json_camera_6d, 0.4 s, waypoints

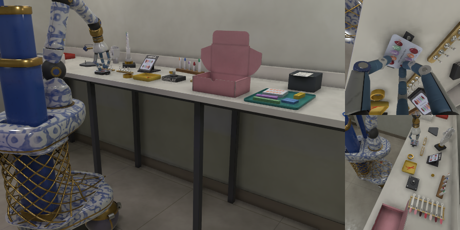R -401 -287 1936, 13 88 45, 60 -43 67, 19, tips 0 -36 147, 7 4 147, -7 4 147. Base. Camera 1153, -1 -95 -30
{"arm": {"position": [-0.401, -0.287, 1.936], "rotation": [-0.790, -0.178, 0.587, 0.599, -0.432, 0.674], "gripper": 0.019, "thumb": [0.000, -0.036, 0.147], "index": [0.007, 0.004, 0.147], "middle": [-0.007, 0.004, 0.147]}, "base": [0.000, 0.000, 0.000]}

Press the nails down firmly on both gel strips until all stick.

{"arm": {"position": [-0.389, -0.292, 1.951], "rotation": [-0.790, -0.177, 0.587, 0.599, -0.432, 0.674], "gripper": 0.019, "thumb": [0.000, -0.036, 0.147], "index": [0.007, 0.004, 0.147], "middle": [-0.007, 0.004, 0.147]}, "base": [0.000, 0.000, 0.000]}
